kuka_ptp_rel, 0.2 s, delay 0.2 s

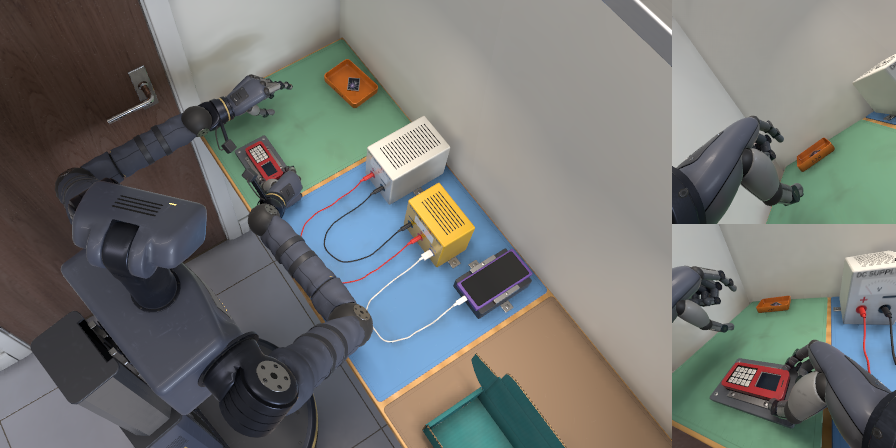R joints 47 -2 -88 87 -3 -61 128, 460 250 881, 11 71 -69, 99 -17 -2, 29, tips 15 17 124, 15 76 125, 6 45 63, -10 43 56, -22 41 51. L joints -5 46 0 104 39 -10 7, 584 369 966, 72 -12 -68, -67 11 -73, 47, tips 15 -4 123, 15 -89 124, 6 -43 74, -10 -40 66, -21 -39 59. Torso joints 743. Base. Camera 22 -471 2372, 28 32 -91, 74 -67 0

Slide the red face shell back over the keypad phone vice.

R: GRIP(33.8)
R: SET_thumb({thumb_x 0.0, thumb_y -3.1, thumb_z 0.0})
R: SET_index({index_x -0.1, index_y 4.3, index_z 0.0})
L: GRIP(47.0)
